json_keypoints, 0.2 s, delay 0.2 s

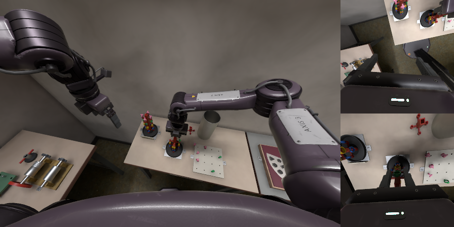R 449 -39 148, 6 1 -100, -21 -98 -3, 33. L 394 242 404, 0 0 -100, -50 -87 0, 110. Base. Camera 132 0 758, 62 -1 -78, -2 -100 0
{"right": {"points": [442.2, -40.9, 267.3, 455.1, -13.3, 148.2, 443.9, -65.4, 146.8]}, "left": {"points": [394.0, 241.2, 524.2, 361.3, 185.3, 404.1, 426.3, 297.9, 404.3]}, "base": [0.0, 0.0, 0.000]}

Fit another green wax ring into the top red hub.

{"right": {"points": [442.8, -40.8, 270.9, 455.7, -13.8, 151.7, 444.5, -65.9, 150.6]}, "left": {"points": [394.0, 241.2, 524.1, 361.3, 185.4, 403.9, 426.3, 298.0, 404.3]}, "base": [0.1, 0.0, 0.000]}
